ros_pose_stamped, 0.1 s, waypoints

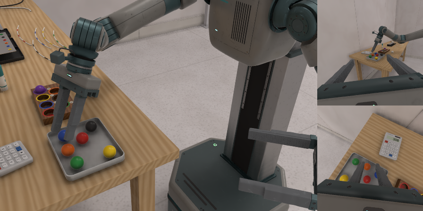R 736 54 80, 44 15 -89, 33 -94 0, 43. L 471 442 171, 62 -78 -7, -78 -62 8, 128. Camera 868 734 608, -44 -70 -57, -85 53 1
right_pose: {position: {x: 0.7361, y: 0.0542, z: 0.0798}, orientation: {x: -0.957, y: -0.165, z: -0.236, w: 0.038}}
right_gripper: {position: 0.0434}
left_pose: {position: {x: 0.4706, y: 0.4424, z: 0.1711}, orientation: {x: 0.671, y: -0.291, z: 0.601, w: 0.323}}
left_gripper: {position: 0.1280}

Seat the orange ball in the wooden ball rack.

right_pose: {position: {x: 0.7370, y: 0.0663, z: 0.0722}, orientation: {x: -0.955, y: -0.170, z: -0.238, w: 0.041}}
left_pose: {position: {x: 0.4704, y: 0.4415, z: 0.1718}, orientation: {x: 0.671, y: -0.292, z: 0.601, w: 0.322}}
